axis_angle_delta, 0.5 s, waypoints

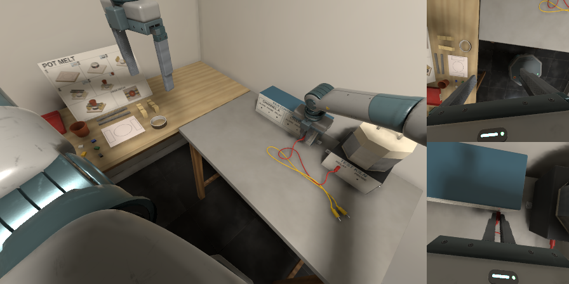R 778 9 914, 31 -9 -94, -27 -96 0, 12. L 380 437 1244, 0 0 -100, 0 -100 0, 128. Camera 117 47 1483, 54 37 -76, 57 -82 0

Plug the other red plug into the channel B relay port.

right position: 0.7 -0.2 0.0; rotation: 0.00 -1.00 0.01 0.7; gripper: 0.0
left position: 0.1 0.0 0.0; rotation: -0.11 0.99 -0.10 0.1
